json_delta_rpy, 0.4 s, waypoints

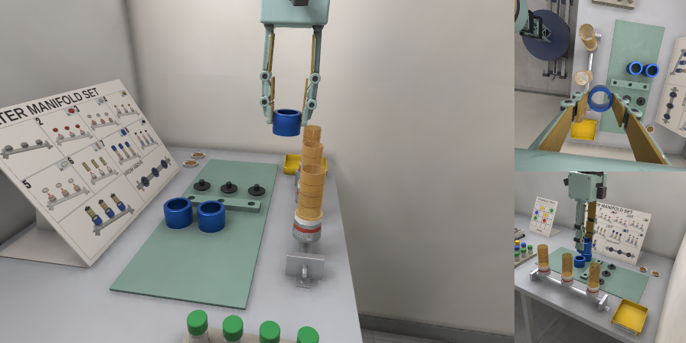R 607 -349 238, 1 1 -100, 100 -1 1, 58. Camera 581 267 389, 13 -90 -43, -99 -15 2

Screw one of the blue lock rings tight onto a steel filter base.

{"arm": {"position": {"x": -45.1, "y": -62.7, "z": 8.5}, "rotation": {"roll": -0.3, "pitch": 0.9, "yaw": 29.3}, "grip": 0.28}}
